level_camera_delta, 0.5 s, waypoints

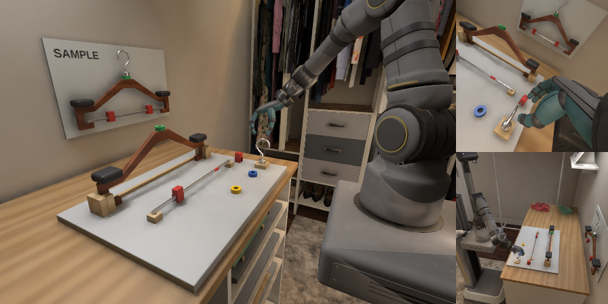R 109 191 748, -17 94 -30, -88 0 48, 35, tips 13 16 104, 18 63 105, 4 65 106. Base. Camera 1166, 0 33 94, 100 0 0

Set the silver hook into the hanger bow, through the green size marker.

R518574502486500508503t500498500i500502500m500500499 B500500500
